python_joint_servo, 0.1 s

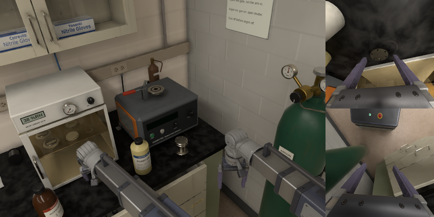R joints -28 42 82 0 -90 28, 513 76 8, 0 0 -100, 0 100 0, 80. L joints 44 89 115 11 -67 -26, 576 628 30, 39 15 -91, -36 93 0, 80. Torso joints 526. Camera -159 276 823, 84 6 -54, 2 -100 -8
right.servo_j([-0.488, 0.042, 0.082, 0.000, -1.572, 0.488])
right.gripper.move(0.080)
left.servo_j([0.774, 0.089, 0.115, 0.184, -1.174, -0.447])
left.gripper.move(0.080)
torso.move(0.526)

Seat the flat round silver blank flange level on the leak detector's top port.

right.servo_j([-0.486, 0.042, 0.082, 0.000, -1.572, 0.486])
left.servo_j([0.773, 0.088, 0.115, 0.183, -1.175, -0.446])
torso.move(0.521)
